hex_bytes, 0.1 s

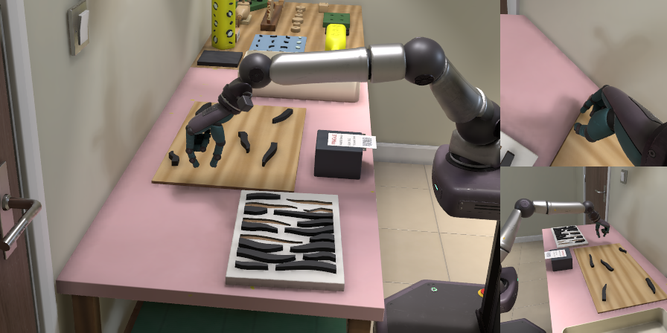R -88 700 1516, 0 100 0, -100 0 -5, 12, tips 15 28 125, 15 65 126, 6 43 74, -10 40 66, -22 39 59. Base. Camera 774, 1 42 91, 100 -2 0

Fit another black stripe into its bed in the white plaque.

70087F8197FE7FF7E9E0E800800800800800800800800800800800800800800800800800800
